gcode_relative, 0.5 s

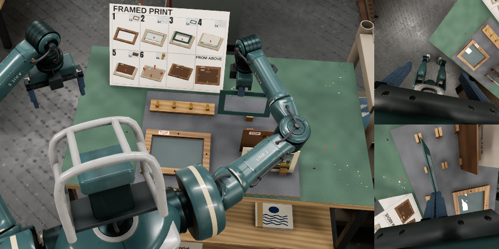R 443 -534 187, 0 0 -100, -90 44 0, 1. L 415 28 441, 0 0 -100, 0 -100 0, 110. Base. Camera -490 67 1484, 54 -24 -80, -38 -93 2

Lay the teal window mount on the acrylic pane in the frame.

T1 G91 G1 X-4.9 Y115.1 Z-2.5 A2.2 B5.4 C3.3 S0.1
